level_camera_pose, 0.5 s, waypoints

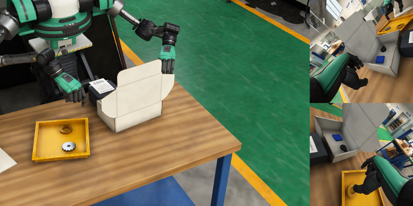R -308 988 1405, 0 100 0, 91 0 -41, 40, tips 15 9 124, 15 84 125, 6 44 74, -10 40 66, -21 39 60. L 52 979 1617, -5 97 -25, 16 26 95, 39, tips 15 -20 125, 21 -74 125, 4 -74 125, -13 -75 121, -28 -77 109. Base. Camera 1973, 1 57 82, 100 -2 0
R423747601500600500591500459040t500500500i500500500m500500500r500500500l500500500 L513745654495597475516526595039t500500500i500500500m500500500r500500500l500500500 B500500500

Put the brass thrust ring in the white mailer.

R413759593500600500595500469040t501500500l500500501 Lt500499500l500501500
